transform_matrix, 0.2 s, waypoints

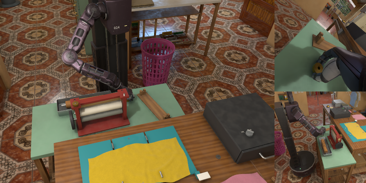R 408 -94 15, 0 1 -100, 42 91 1, 28, tips 13 18 105, 20 59 105, 5 59 105, -8 34 56, -18 33 50. Base. Camera 1430 -571 1080, -66 35 -66, 46 89 2
matrix: -0.907 0.422 0.000 0.408 0.422 0.907 0.007 -0.094 0.003 0.007 -1.000 0.015; gripper: 0.028; thumb: 0.013 0.018 0.105; index: 0.020 0.059 0.105; middle: 0.005 0.059 0.105; ring: -0.008 0.034 0.056; little: -0.018 0.033 0.050
base: 0.000 0.000 0.000

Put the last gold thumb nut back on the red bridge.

gripper: 0.012; thumb: 0.013 0.018 0.104; index: 0.020 0.055 0.105; middle: 0.004 0.059 0.105; little: -0.017 0.033 0.050
